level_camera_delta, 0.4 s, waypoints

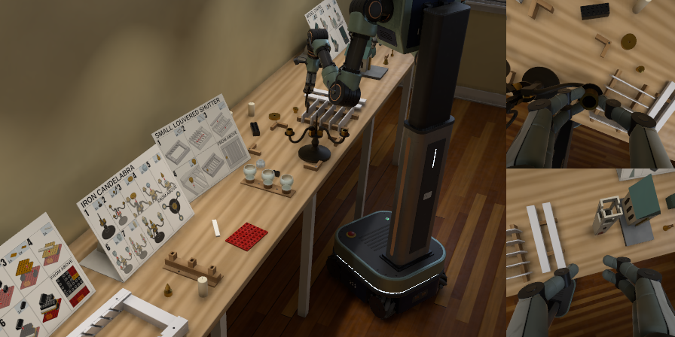R 594 1145 2903, -21 94 28, 62 -10 78, 35, tips 0 -26 146, 12 26 147, -12 25 146. L 243 1189 2512, -11 99 7, 5 -6 100, 16, tips 0 18 145, 12 -16 146, -12 -15 146. Base. Camera 1424, 0 54 84, 100 0 0

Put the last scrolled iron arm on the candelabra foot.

R500500500500500500501t500499499i500500500m500500500 L528538456488500490485t500478490i500520490m500518492 B500500500
